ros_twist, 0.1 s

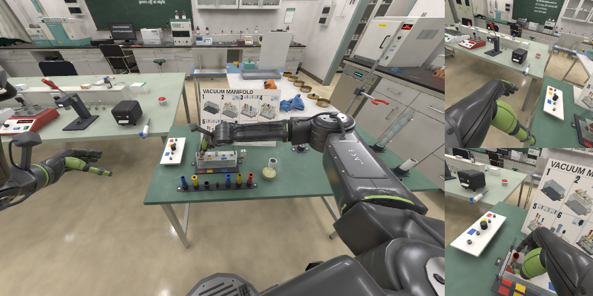R 605 -99 85, 12 41 -90, 96 -28 0, 11, tips 15 28 125, 15 66 126, 7 42 73, -10 41 65, -22 40 59. L 530 233 199, 31 -64 -71, -90 -44 0, 96, tips 15 12 123, 21 -106 124, 4 -106 125, -13 -107 122, -28 -104 102. Base. Head -19 42. Camera 102 -28 554, 70 -24 -67, -32 -95 0

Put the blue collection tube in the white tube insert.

right_twist: {linear: {x: 0.000, y: 0.000, z: 0.117}, angular: {x: 0.00, y: 0.00, z: 0.00}}
right_gripper: {position: 0.011}
right_thumb: {thumb_x: 0.000, thumb_y: 0.000, thumb_z: 0.000}
right_index: {index_x: 0.000, index_y: 0.000, index_z: 0.000}
right_middle: {middle_x: 0.000, middle_y: 0.000, middle_z: 0.000}
right_ring: {ring_x: 0.000, ring_y: 0.000, ring_z: 0.000}
right_little: {little_x: 0.000, little_y: 0.000, little_z: 0.000}
left_twist: {linear: {x: 0.000, y: 0.000, z: 0.000}, angular: {x: 0.00, y: 0.00, z: 0.00}}
left_gripper: {position: 0.096}
left_thumb: {thumb_x: 0.000, thumb_y: 0.000, thumb_z: 0.000}
left_index: {index_x: 0.000, index_y: 0.000, index_z: 0.000}
left_middle: {middle_x: 0.000, middle_y: 0.000, middle_z: 0.000}
left_ring: {ring_x: 0.000, ring_y: 0.000, ring_z: 0.000}
left_little: {little_x: 0.000, little_y: 0.000, little_z: 0.000}
cmd_vel: {linear: {x: 0.000, y: 0.000}, angular: {z: 0.00}}
head: {pan: 0.00, tilt: 0.00}
